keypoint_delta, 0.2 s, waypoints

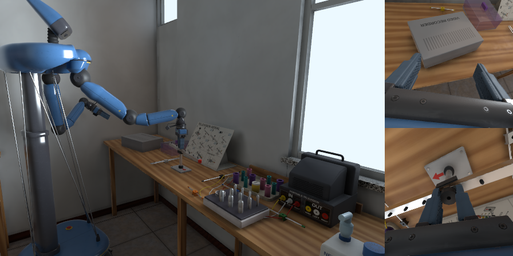R -71 417 1577, 1 100 0, -35 0 94, 26. L -717 294 2072, 79 57 22, 27 0 -96, 94. Base. Camera 578, 0 18 98, 100 -1 0

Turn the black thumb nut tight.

R501499500480501524517501476 L500500500 B500500500
